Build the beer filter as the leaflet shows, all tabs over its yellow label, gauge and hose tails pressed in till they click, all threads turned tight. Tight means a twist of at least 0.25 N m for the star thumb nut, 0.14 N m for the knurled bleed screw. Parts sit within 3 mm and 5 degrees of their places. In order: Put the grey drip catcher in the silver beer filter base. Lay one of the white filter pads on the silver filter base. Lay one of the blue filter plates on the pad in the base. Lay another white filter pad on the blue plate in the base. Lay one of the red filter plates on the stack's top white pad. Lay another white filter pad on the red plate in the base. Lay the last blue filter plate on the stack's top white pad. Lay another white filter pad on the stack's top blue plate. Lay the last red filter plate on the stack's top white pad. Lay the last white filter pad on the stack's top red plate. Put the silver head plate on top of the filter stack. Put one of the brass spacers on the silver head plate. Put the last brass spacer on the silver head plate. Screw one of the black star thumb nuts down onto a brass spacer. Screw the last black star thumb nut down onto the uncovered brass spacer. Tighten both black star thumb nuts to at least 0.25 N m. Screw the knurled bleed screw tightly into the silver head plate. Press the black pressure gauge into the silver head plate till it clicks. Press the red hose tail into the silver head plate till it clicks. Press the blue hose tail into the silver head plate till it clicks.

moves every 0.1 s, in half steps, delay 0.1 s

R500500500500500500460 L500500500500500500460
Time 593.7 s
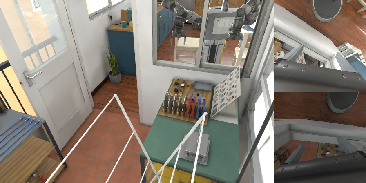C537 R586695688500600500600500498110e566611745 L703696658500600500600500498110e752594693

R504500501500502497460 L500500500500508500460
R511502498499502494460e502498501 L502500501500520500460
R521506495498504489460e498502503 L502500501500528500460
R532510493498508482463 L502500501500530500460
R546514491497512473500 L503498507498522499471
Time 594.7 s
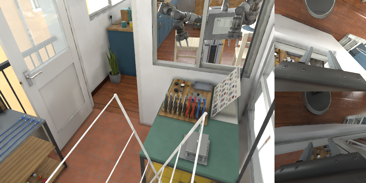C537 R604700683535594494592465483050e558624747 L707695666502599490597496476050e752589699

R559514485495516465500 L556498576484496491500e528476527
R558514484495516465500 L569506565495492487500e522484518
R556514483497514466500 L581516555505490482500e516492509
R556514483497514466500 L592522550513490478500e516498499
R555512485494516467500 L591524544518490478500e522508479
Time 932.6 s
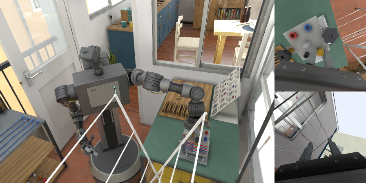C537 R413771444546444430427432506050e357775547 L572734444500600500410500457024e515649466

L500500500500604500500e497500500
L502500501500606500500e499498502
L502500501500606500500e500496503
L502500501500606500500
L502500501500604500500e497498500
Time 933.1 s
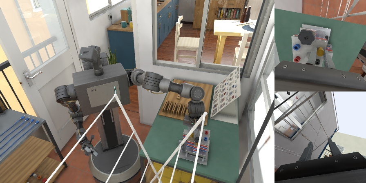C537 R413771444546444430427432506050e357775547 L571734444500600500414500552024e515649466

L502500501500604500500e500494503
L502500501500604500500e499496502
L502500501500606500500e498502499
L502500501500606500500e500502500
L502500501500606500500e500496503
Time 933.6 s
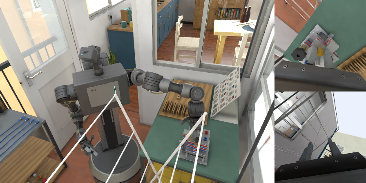C537 R413771444546444431427432506050e357775547 L571734444500600500505500600024e515650466

L502500501500604500500
L502500501500604500500e500500500
L501500498500604500500
L501500498500590500500e501508496
L501500498500570500500
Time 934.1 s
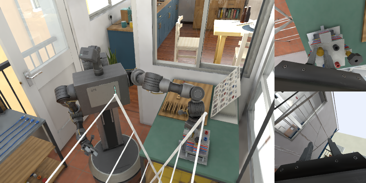C537 R413771444546444431427432506050e357775547 L571734444500600500579500561024e515650466

L500500500500540500500
L502500501500516500500
hold
hold
L500500500500478500510
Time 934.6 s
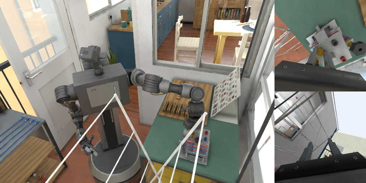C537 R413771444546444430427432506050e357775547 L571734444500600500592500539024e515651465

L501500498500452500508
L501500498500426500500
L500500500500408500500e504478512
L499500502500398500500
L500498500500398500500
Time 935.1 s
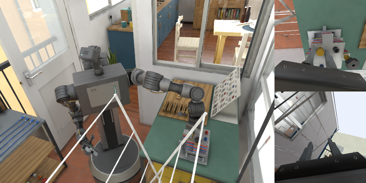C537 R413771444546444431427432506050e357775547 L572734444500600500545500589032e516647467

L500500500500398500500
L500500500500396500500e506476516
L500500500500396500500
L500498500500396500500e503488510
L499500502500398500500
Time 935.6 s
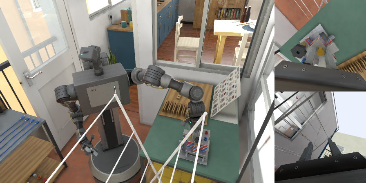C537 R413771444546444431427432506050e357775547 L572734444500600500461500592032e517643471

L498500499500398500500e496496502
L500498500500398500500e497502498
L500500500500396500500
L500500500500396500500e498500499
L500500500500396500500
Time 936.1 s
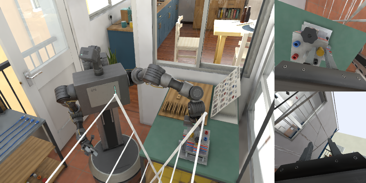C537 R413771444546444430427432506050e357775547 L571734444499600500402500520032e518642471

L500500500501396498500e498502499
L500498500500396500500e497504498
L500500500500398500500e497504498
L500500500500396500500e498500499
L500500500500396500500e498502499
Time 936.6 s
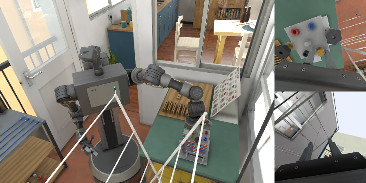C537 R413771444546444431427432506050e357775547 L572734444500600500428500430032e517642471

L500500500500396500500
L500500500500396500500e500500500
L500498500500398500500
L500500500500398500500e498502499
L500500500500396500500e498504496
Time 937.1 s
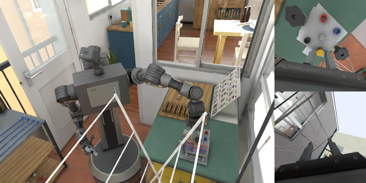C537 R413771444546444430427432506050e357775547 L572734444500600500517500402032e517642471

L498500499500398500500e498500499
L500500500500396500500e500500500
L499500502500396500500
L500500500500400500500
L500498500500414500500
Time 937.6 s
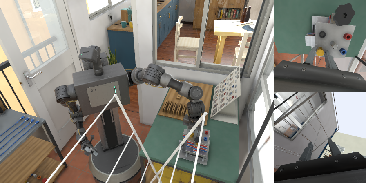C537 R413771444546444431427432506050e357775547 L572734444500600500595500467032e518641472

L500498500500436500468
L500500500500476500500
L500500500500518500500
L500500500500560500500
L500500500500590500500
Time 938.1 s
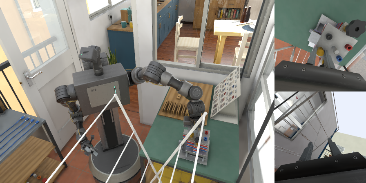C537 R413771444546444431427432506050e357775547 L571734444500600500596500474024e518640473

L500500500500602500500
L500500500500604500500
L500500500500604500500
L500500500500604500500
L500500500500604500500
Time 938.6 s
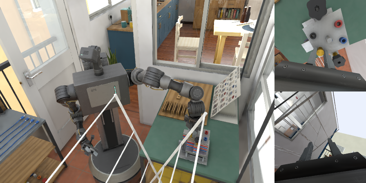C537 R413771444546444430427432506050e357775547 L572734444500600500533500406024e516646468

L500500500501606498500
L500500500501606498500e497514490
L500500500500606500500
L500500500500604500500e501504498
L500500500500604500500e500500500
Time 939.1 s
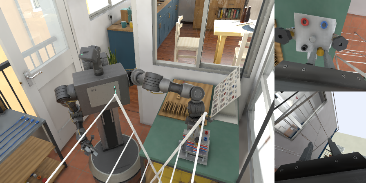C537 R413771444546444430427432506050e357775547 L572734444500600500439500421024e515650466

L500500500500604500500e500496503
L500500500500606500500
L500500500500606500500e500498500
L500500500500606500500e499496502
L500500500500604500500e500496503
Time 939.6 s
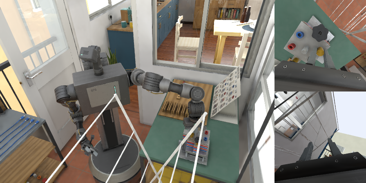C537 R413771444546444430427432506050e357775547 L571734444500600500400500497024e515650466

L500500500500604500500e498502499
L500500500500606500500e498500499
L500500500500606500500e499498502
L502500501500606500500e500502500
L500500500500606500500e500500500
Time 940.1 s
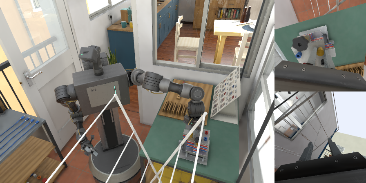C537 R413771444546444431427432506050e357775547 L571734444500600500441500581024e515649466

L500500500500608500500e500500500
L500500500500608500500e502498501
L500500500500608500500
L500500500500606500500e500500500
L500500500500606500500
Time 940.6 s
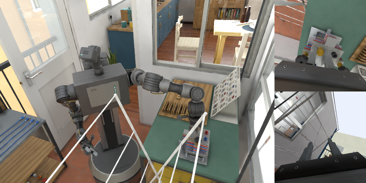C537 R413771444546444430427432506050e357775547 L572734444500600500535500594024e515650466

L499500502500604500500e498502499
L499500502501590498500e500498500
L500500500500570500500
L500500500500542500500
hold
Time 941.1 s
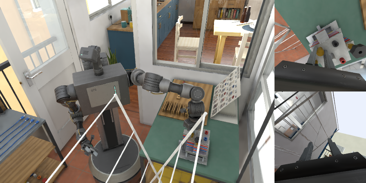C537 R413771444546444431427432506050e357775547 L572734444500600500591500541024e515650466

hold
hold
L500500500500480500510
L500500500500454500509
L500500500500426500500
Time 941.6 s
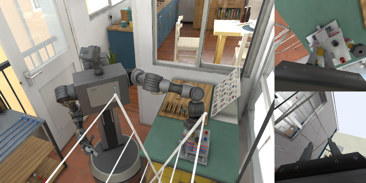C537 R413771444546444431427432506050e357775547 L572734444500600500587500548024e515650466

L502500501500406500500e505478513
L500500500500396500500
L499500502500394500500
L500498500500398500500e506476516
L500498500500400500500
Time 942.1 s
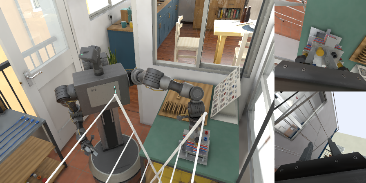C537 R413771444546444431427432506050e357775547 L572734444500600500507500600033e517644470

L500498500500414500500
L500500500500434500468e500500500
L500500500500476500500
L500500500500520500500
L500500500500562500500
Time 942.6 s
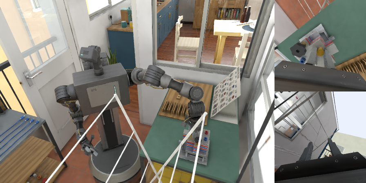C537 R413771444546444430427432506050e357775547 L572734444500600500464500593024e517643470

L500500500500594500500
L500500500500610500500
L498500499500612500500e495520487
L499500502500612500500
L500500500500610500500
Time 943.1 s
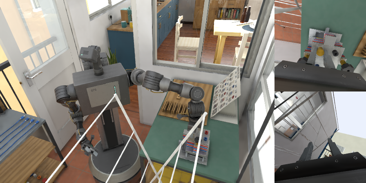C537 R413771444546444430427432506050e357775547 L572734444500600500550500587024e515648467

L500502500500594500500e499510494
L500502500500572500500e500496503
L499502502500542500500
hold
hold
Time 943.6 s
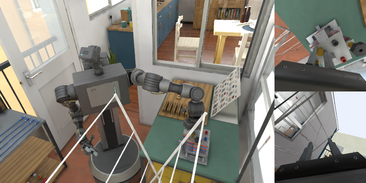C537 R413771444546444431427432506050e357775547 L571734444500600500592500539024e515650466

hold
hold
L500500500500500500517
hold
hold
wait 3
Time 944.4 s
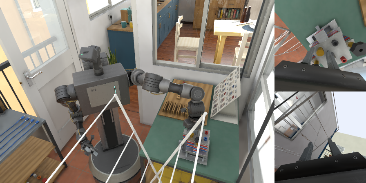C537 R413771444546444431427432506050e357775547 L571734444500600500592500539041e515650466

L500494500
L500484503
L496472512500496500517
L490464528500490500500
L484462550500482500500
L478468573500472500500e464460514
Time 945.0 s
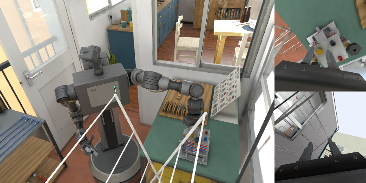C537 R413771444546444430427432506050e357775547 L570728448500600500590500544047e511645467

L474476586500466500500e461450521
L469484596502462501500e462454522
L470488601502460501500e467466519
L474492599502460501500e476476513
L484496596502462501500e489482512
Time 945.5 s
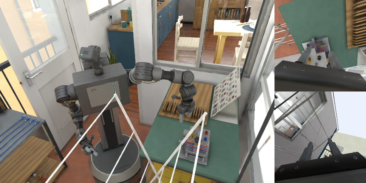C537 R413771444546444431427432506050e357775547 L564723469500600499573501568058e503636472

L493502593503462500500e506486512
L502508592502460501500e521488512
L507512591502460501500e534490514
L510514590502462501500
L510512590502462501500
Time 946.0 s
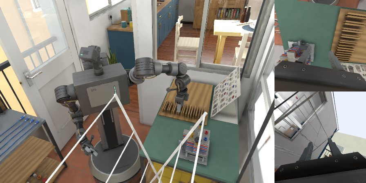C537 R413771444546444431427432506050e357775547 L562724494500600499544501590058e506632475

L508512589503460500500
L511514588503460500500
L510514587500462500500
L511512588500462500500e563490539
L511512588502462501500e562490544
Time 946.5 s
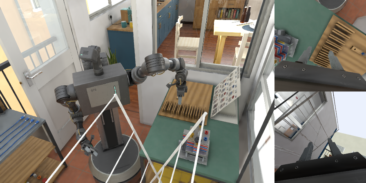C537 R413771444546444431427432506050e357775547 L565728521500600499505501600058e525630484

L508512589502462501500
L510512587501462498500
L510512587501460498500
L510514587500460500500
L510514587502462501500
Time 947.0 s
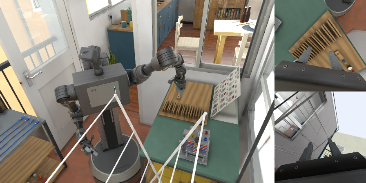C537 R413771444546444431427432506050e357775547 L567731542500600500472500596058e539629496

L510512587502462501500
L510512587500462500500
L510512587501462498500e548502578
L510512587501462498500
L510512587500462500500
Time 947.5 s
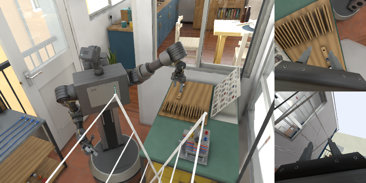C537 R413771444546444431427432506050e357775547 L570735568500600500437500578058e557630520

L510514587500462500500e545526571
L514518588502462501500
L522524584503466500500
L533532582501470498500
L543540581500474500500
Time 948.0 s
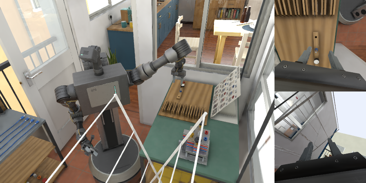C537 R413771444546444431427432506050e357775547 L573739590500600500416500554058e566636537

L550548579500476500500
L555552575501476498500
L551550567501480498500
L539542552501486498500e519550550
L526530533501490498500e517546524
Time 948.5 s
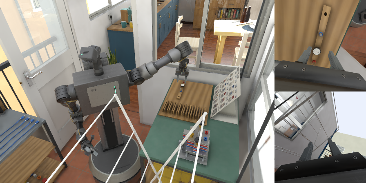C537 R413771444546444431427432506050e357775547 L587753612499600499405499533058e575652561

L513518516e513530506
L504510505e507516500
hold
L500500500
hold
